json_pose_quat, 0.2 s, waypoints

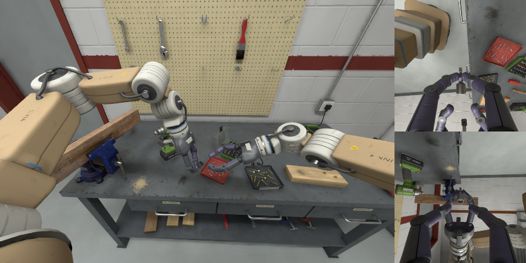R 410 146 298, -31 83 -46, -94 -33 2, 33, tips 0 -25 146, 0 24 146. L 389 198 261, 9 -31 -95, 95 33 -2, 1, tips 0 10 145, 0 -7 146. Camera 99 42 627, 74 38 -55, 45 -89 0
{"right": {"position": [0.410, 0.146, 0.298], "rotation": [0.292, -0.694, 0.498, 0.431], "gripper": 0.033, "thumb": [0.000, -0.025, 0.146], "index": [0.000, 0.024, 0.146]}, "left": {"position": [0.389, 0.198, 0.261], "rotation": [0.125, 0.572, 0.805, -0.101], "gripper": 0.001, "thumb": [0.000, 0.010, 0.145], "index": [0.000, -0.007, 0.146]}}

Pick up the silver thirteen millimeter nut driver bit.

{"right": {"position": [0.408, 0.151, 0.295], "rotation": [0.297, -0.692, 0.495, 0.434], "gripper": 0.031, "thumb": [0.000, -0.022, 0.145], "index": [0.000, 0.021, 0.145]}, "left": {"position": [0.389, 0.198, 0.260], "gripper": 0.000, "thumb": [0.000, 0.000, 0.141], "index": [0.000, 0.008, 0.139]}}
